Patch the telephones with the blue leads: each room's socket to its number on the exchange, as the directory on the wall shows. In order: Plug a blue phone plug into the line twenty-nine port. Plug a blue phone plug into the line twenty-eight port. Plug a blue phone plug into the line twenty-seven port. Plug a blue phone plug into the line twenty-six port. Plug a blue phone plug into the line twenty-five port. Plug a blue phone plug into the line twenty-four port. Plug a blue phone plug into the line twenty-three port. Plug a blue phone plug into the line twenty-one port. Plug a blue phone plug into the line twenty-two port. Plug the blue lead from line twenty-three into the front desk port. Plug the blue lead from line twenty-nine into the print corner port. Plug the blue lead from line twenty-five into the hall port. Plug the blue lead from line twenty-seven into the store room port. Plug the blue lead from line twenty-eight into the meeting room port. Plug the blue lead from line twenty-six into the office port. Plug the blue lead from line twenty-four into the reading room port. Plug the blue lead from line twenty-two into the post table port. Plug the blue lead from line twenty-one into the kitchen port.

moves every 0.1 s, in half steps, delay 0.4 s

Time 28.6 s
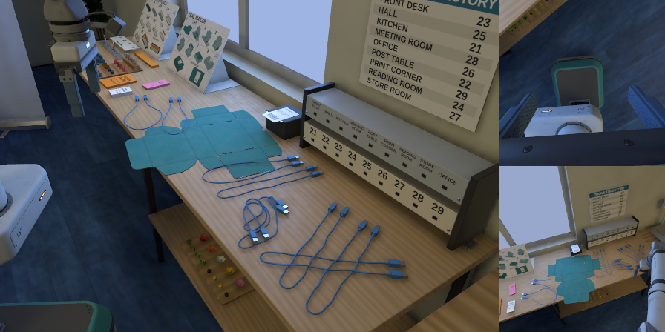C533 R416587442501600500505500400110e324527454

hold
B503500497
B510500489
B520500476
B530499461
R503502499 B539499448
R501500498 B545498437
B548497429
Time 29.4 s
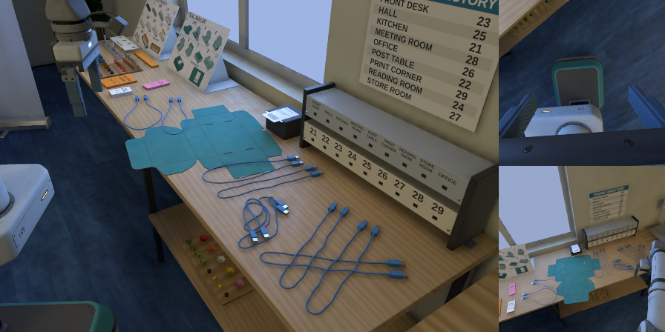C533 R418587442501600500504500400110e326527454

R501500498 B549497424
B547495424
B543494429
B536494438
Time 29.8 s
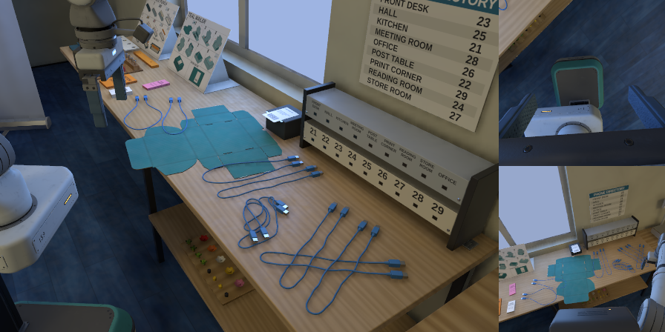C533 R434587430501600500494500400110e341527453

B528492456
B518491477
R498500502
B504489511
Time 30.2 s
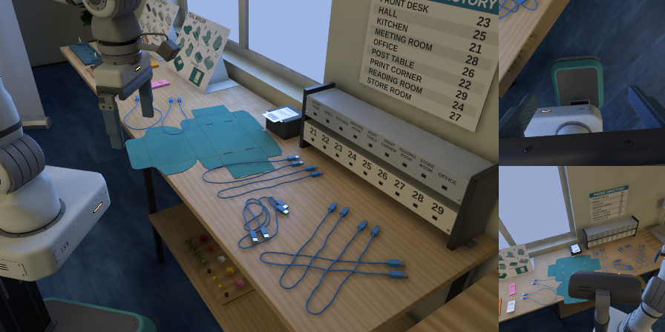C533 R448587411500600500477500403110e361527449

R496498502 B507489520
B512490534
R506502500 B516490552
B520491571
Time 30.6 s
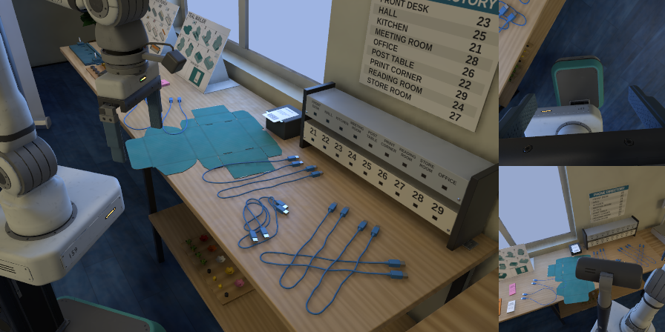C533 R451587403500600500470500405110e369527446

R500500502 B525493590
R502500504 B529494607
B533495619
R500500500500498500500 B535497630
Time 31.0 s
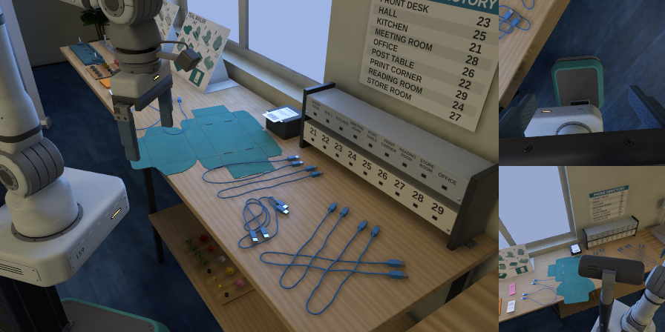C533 R458587404501600500473500404110e373527445

B538500637
B539501641
R498498499 B540503642
B543507638
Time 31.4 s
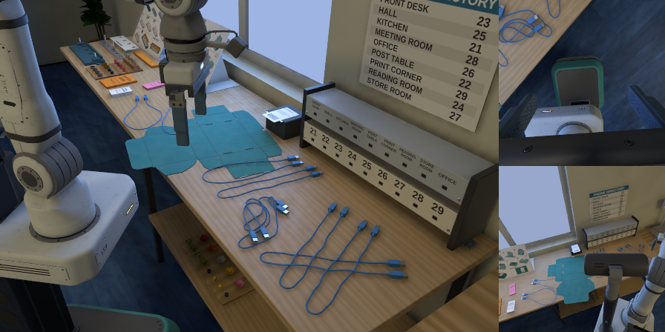C533 R475587418501600500488500401110e384527445

B540505629
B535504622
B536511604
B532510584
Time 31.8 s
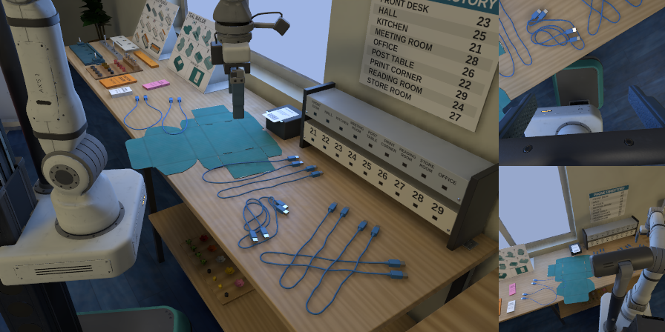C533 R491587441501600500511500401110e399527448

R501502496 B524506569
B521510550
R501502510500502500500 B516512531
B510511520
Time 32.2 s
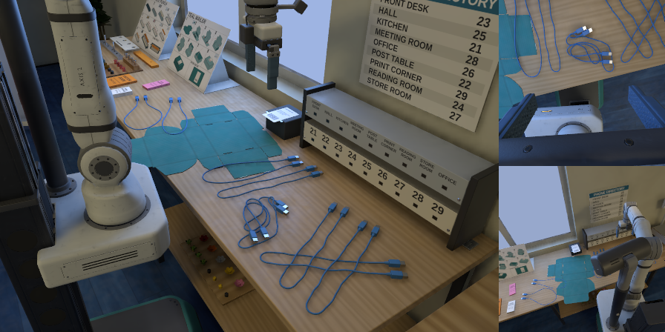C533 R506588481501600499541499409110e414527456

R497496487 B505512509
R500500500
R500500500
hold
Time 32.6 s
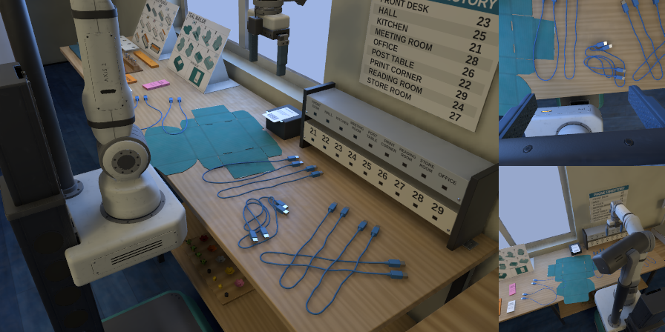C533 R508588497500600500554500416110e422527461

hold
hold
hold
B500500500
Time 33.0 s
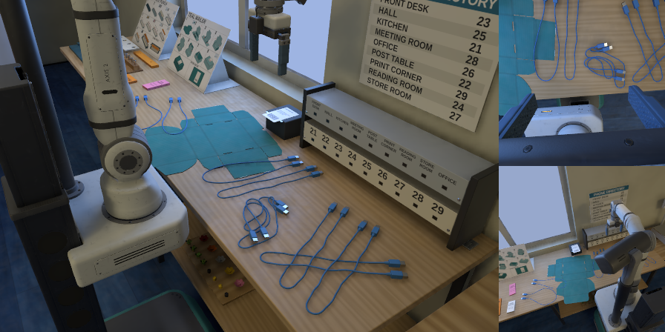C533 R509587497501600500554500416110e423527461

R500508500e500508500
R500524500e500524500
R500538500e500538500
R500550500e500544500
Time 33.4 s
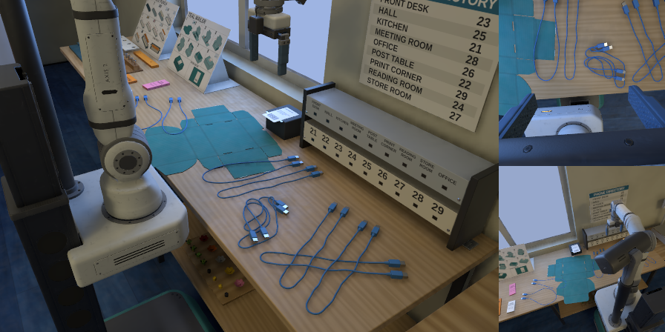C533 R509587497501600500554500416110e423527461

R500554500e500544500
R500548500e500544500
R500542500e500544500
R500542500e500544500
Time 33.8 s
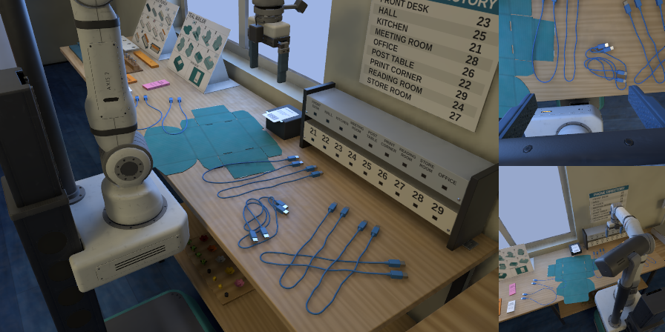C533 R509592497501600500554500416110e423531461

R500542500e500544500
R500536500e500544500
R500524500e500538500
hold
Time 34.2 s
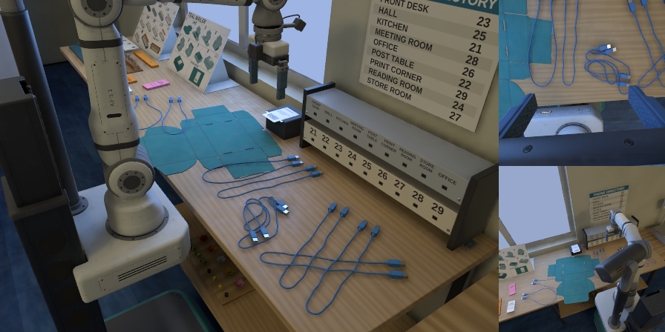C533 R508603497501600500554500416110e423541461

hold
hold
hold
hold
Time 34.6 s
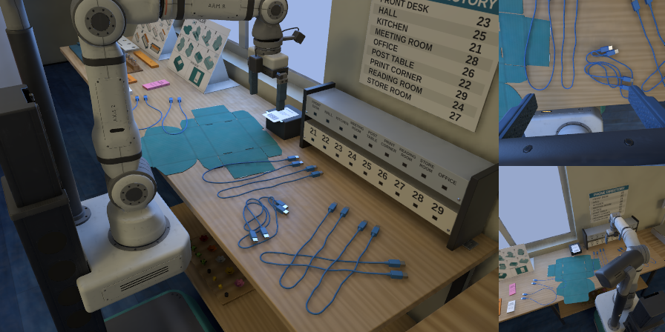C533 R509610497501600500554500416110e423550461

R513512487502502499460
R528524471502504499460
R545538454502508496460
R555546444504512492460
R561552439505514491460
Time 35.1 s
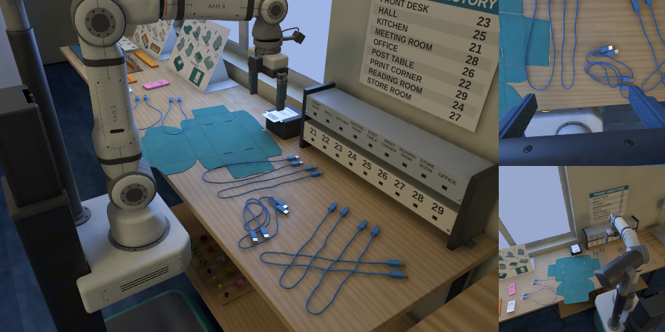C533 R509610497501600500554500416110e423550461

R562552436505516491460
R562554436504518489460
R562554436503520488460
R563552438503520488466
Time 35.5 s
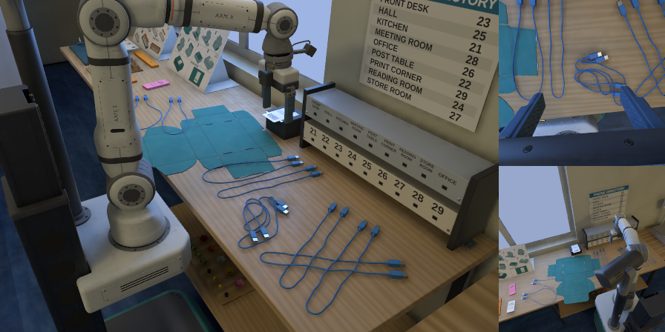C533 R517618489504600502550500413086e426550462

R565552437503522488500
R563554435503522485500
R562554436503522485500
R563552438503522485500
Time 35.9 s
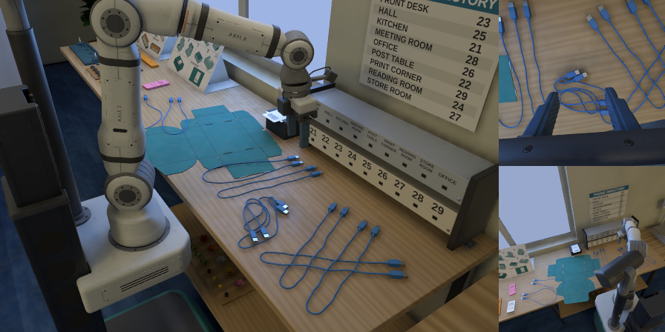C533 R530629475511599505538500408050e434551463

R565552437502522486500
R565552437502520486500
R563552438500520484500
R563552438499520486500
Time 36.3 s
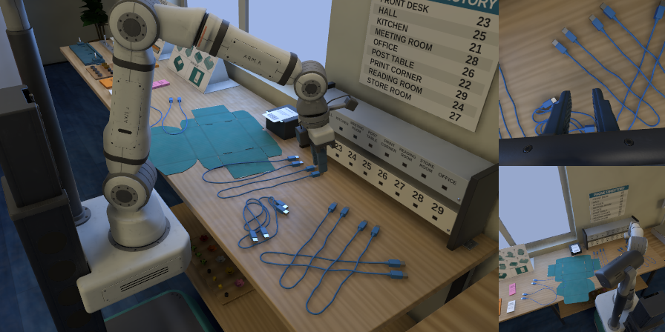C533 R544640462521598506523500403025e444552461

R563552438500518487500
R565554437499516488500
R563554438500516490500
R561556445498514491500
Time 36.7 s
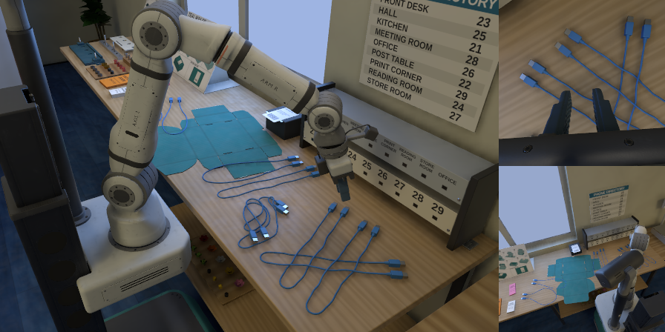C533 R557651448532595503508500400025e456556457

R556558451499510493500
R542554469
R529542485
R515522496
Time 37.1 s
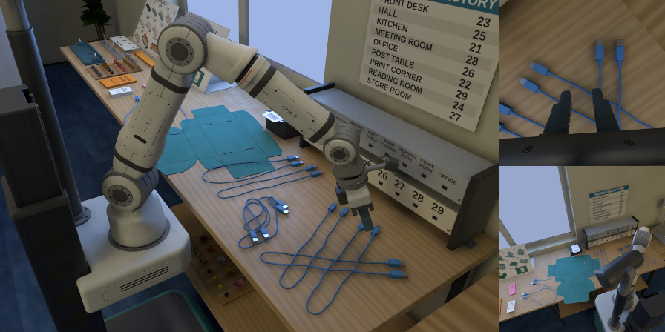C533 R570663435539592499496500400025e469562452

hold
hold
hold
R507512499499500498500
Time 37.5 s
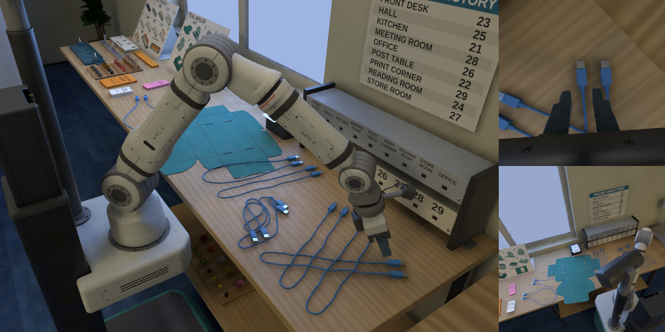C533 R580674427542591497492500400025e480569448

R513524500
R517532499
R517532499500500497500
R514528499
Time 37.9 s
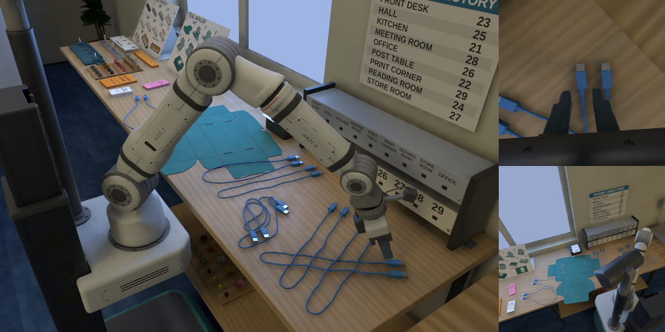C533 R580675427542591497492500400025e481570447

R510522500500500500500
R507512499
hold
hold
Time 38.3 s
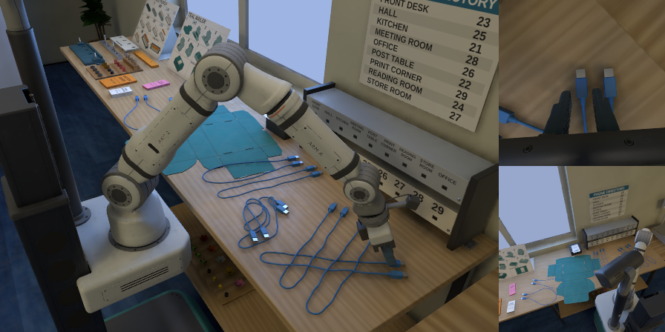C533 R584680427543590496492500400025e486573447

hold
hold
R499498498500500500475
hold
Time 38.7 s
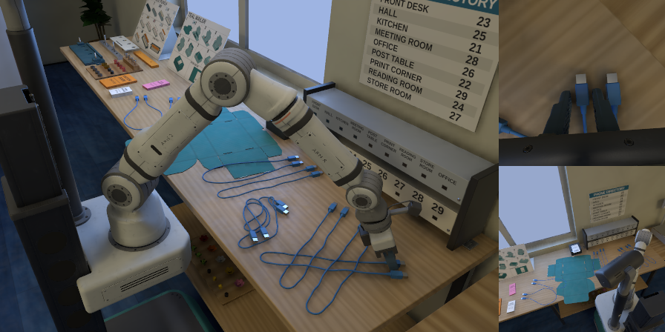C533 R585684427543590496492500400025e488575446

R500500500
hold
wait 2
R503498500
R512488499
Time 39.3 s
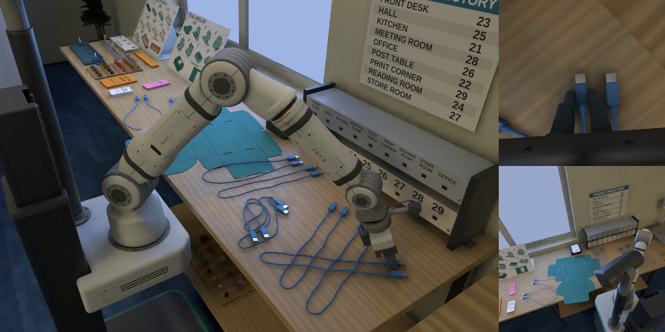C533 R585683427543590496492500400014e488575446

R526478497
R550480496
R570490496
R573484493500494500500
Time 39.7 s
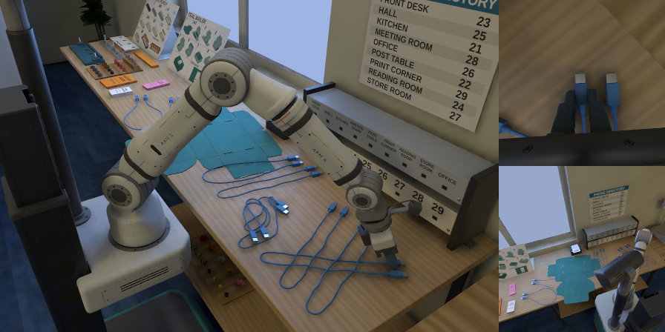C533 R586683427543590496492500400014e488575446

R562470495502486499500
R536456500502478499500
R512456506500470500500
R498462517499466498500
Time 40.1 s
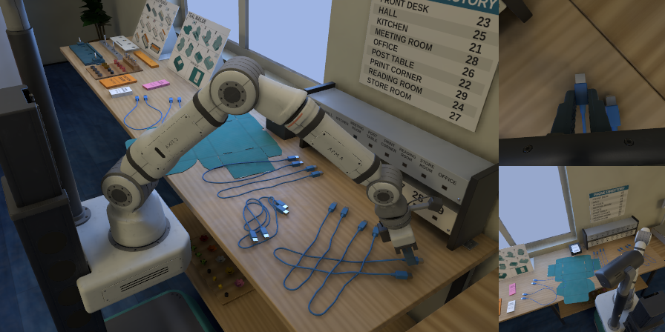C533 R597680426542591497492500400014e492579446

R493474526500466500500
R494488535500466500500
R494496538501464502500
R491504540501464502500
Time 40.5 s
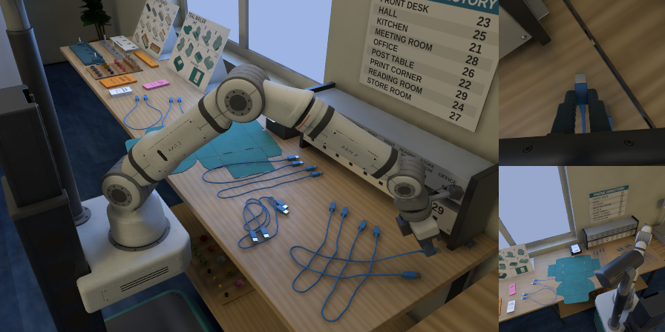C533 R603671427542590504510500401014e496583444

R492508542500466500500
R497508548500470500500
R505506552500474500500
R519502544501484502500
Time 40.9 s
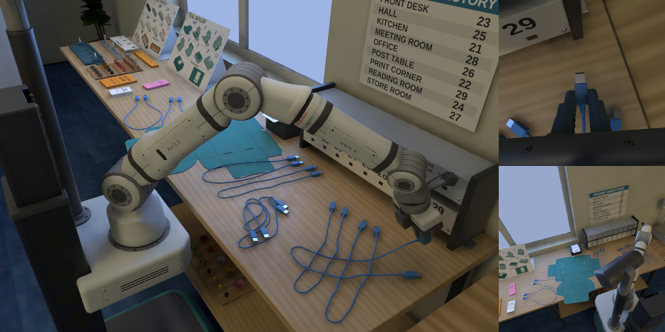C533 R602669434540591515535500407014e495582445

R527500527
R520498512500500500500
hold
hold
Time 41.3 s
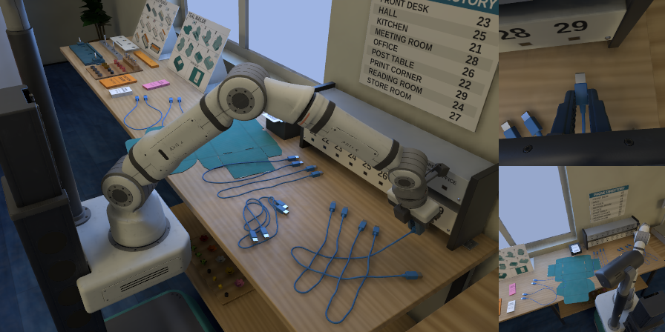C533 R602670444536591523554500416014e496583447

hold
R515498506
R529494511499500498500
R528496513
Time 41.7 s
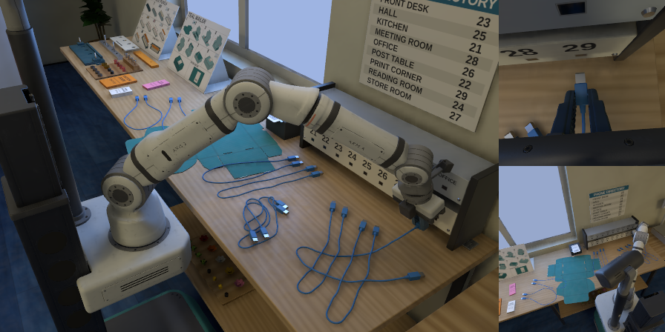C533 R605670447535591523555500416014e499586448

R519498511
R515500509502500499500
R516502510
R519504511500500497500
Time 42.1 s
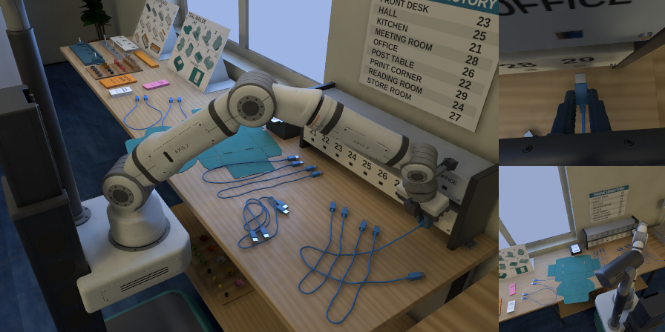C533 R608670448535591523555500416014e501588449

R520506512502500496500
R524508514
R525508516503500495500
R523508513
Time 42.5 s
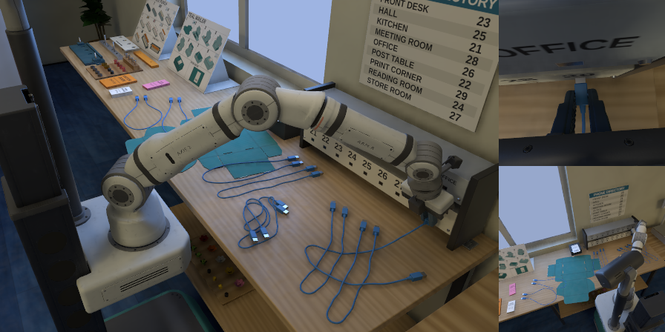C533 R612669450535591523555500417014e503591449

hold
R517506509501500494500
R511504507500500497500
R504502502499500498500
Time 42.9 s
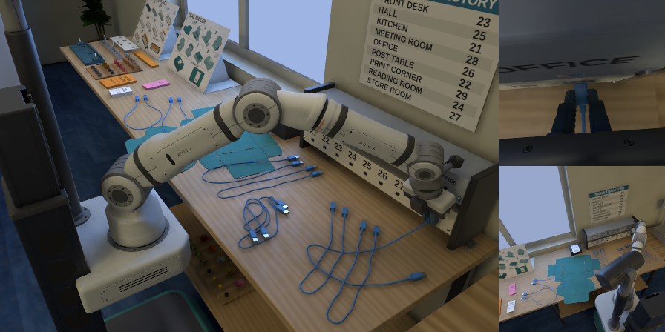C533 R613669451536590524555500417014e504592450

R499500498497500500500
R498500497
hold
hold
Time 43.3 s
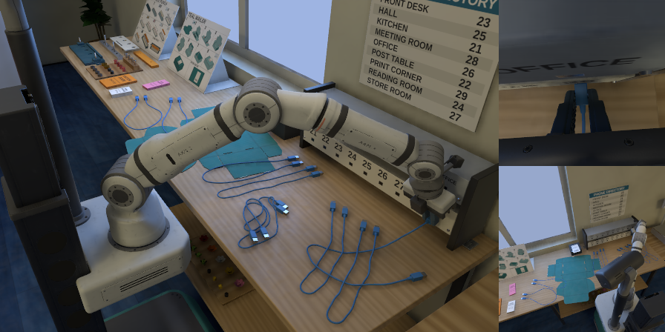C533 R613669451536590524555500417014e504592450

R498500497500500503511
hold
hold
hold
hold
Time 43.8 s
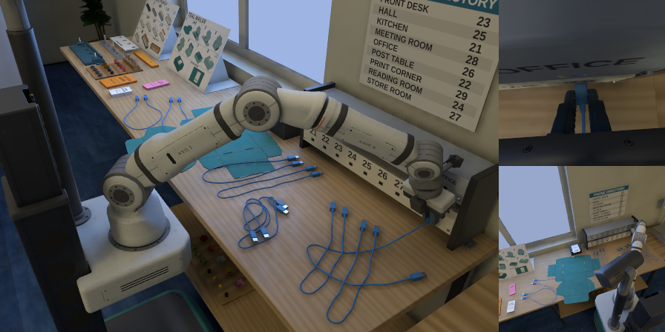C533 R613669451536590523555499417014e504591450

hold
R493490498
R479474493
R466466489500492500500
